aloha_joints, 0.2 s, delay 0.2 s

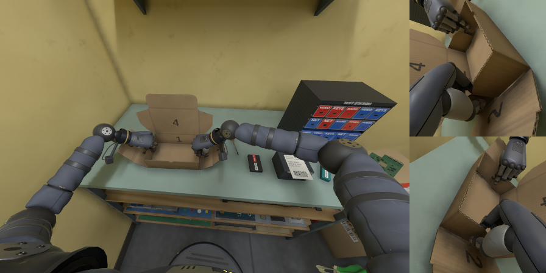R joints 76 19 -94 86 91 -40 -32, 517 81 41, 13 8 -99, -2 100 8, 0, tips 15 40 124, 17 51 126, 6 45 63, -10 42 56, -22 42 51. L joints 17 49 -10 94 87 -69 -86, 538 322 35, 44 -4 -89, -9 99 -9, 0, tips 15 -42 123, 16 -52 126, 7 -45 63, -10 -43 56, -22 -41 51. Torso joints 709. Base. Head 7 46. Camera 128 9 572, 69 8 -72, 12 -99 0
[0.293, 0.850, -0.168, 1.637, 1.524, -1.205, -1.508, 0.00, 0.015, -0.042, 0.123, 0.016, -0.052, 0.126, 0.007, -0.045, 0.063, -0.010, -0.043, 0.056, -0.022, -0.041, 0.051, 1.327, 0.338, -1.641, 1.505, 1.594, -0.697, -0.563, 0.00, 0.015, 0.040, 0.124, 0.017, 0.051, 0.126, 0.006, 0.045, 0.063, -0.010, 0.042, 0.056, -0.022, 0.042, 0.051, 0.709, 0.000, 0.000, 0.000, 0.120, 0.800]

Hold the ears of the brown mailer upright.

[0.080, 0.811, -0.045, 1.744, 1.503, -0.971, -1.712, 0.00, 0.023, -0.076, 0.104, 0.027, -0.009, 0.094, 0.007, -0.045, 0.063, -0.011, -0.043, 0.055, -0.021, -0.041, 0.051, 1.310, 0.331, -1.646, 1.484, 1.591, -0.691, -0.585, 0.00, 0.021, 0.080, 0.099, 0.026, 0.010, 0.097, 0.006, 0.045, 0.062, -0.011, 0.041, 0.057, -0.022, 0.042, 0.051, 0.709, 0.000, 0.000, 0.000, 0.120, 0.800]
